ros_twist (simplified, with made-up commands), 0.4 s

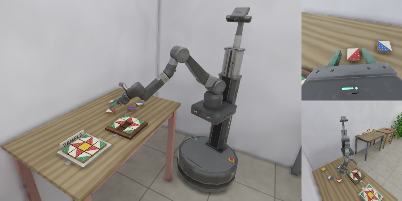R 785 -336 66, 54 -61 -58, -75 -66 0, 67. Base. Camera 1351 738 666, -59 -69 -43, -76 65 1

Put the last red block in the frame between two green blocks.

twist: {linear: {x: 0.000, y: -0.010, z: -0.006}, angular: {x: 0.00, y: -0.01, z: -0.04}}
gripper: {position: 0.067}
cmd_vel: {linear: {x: 0.000, y: 0.000}, angular: {z: 0.000}}
